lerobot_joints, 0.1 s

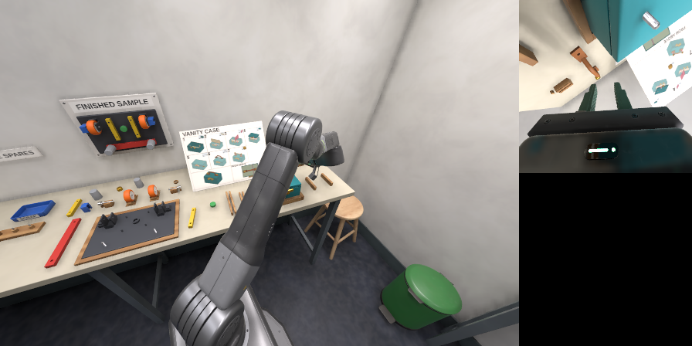R joints 66 53 53 60 69 -58, 468 -564 117, 83 13 -54, 20 83 51, 32. Torso joints 408. Base. Camera -94 -45 613, 69 -38 -61, -48 -87 0
{"j1.pos": 66.4, "j2.pos": 52.8, "j3.pos": 52.9, "j4.pos": 60.5, "j5.pos": 69.3, "j6.pos": -58.2, "grip.pos": 29, "t1.pos": 408.0, "forward.pos": 0.0, "left.pos": 0.0, "turn_left.pos": 0.0}

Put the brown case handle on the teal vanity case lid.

{"j1.pos": 61.9, "j2.pos": 58.2, "j3.pos": 42.4, "j4.pos": 50.5, "j5.pos": 71.8, "j6.pos": -57.8, "grip.pos": 29, "t1.pos": 407.9, "forward.pos": -0.2, "left.pos": 0.0, "turn_left.pos": 0.0}
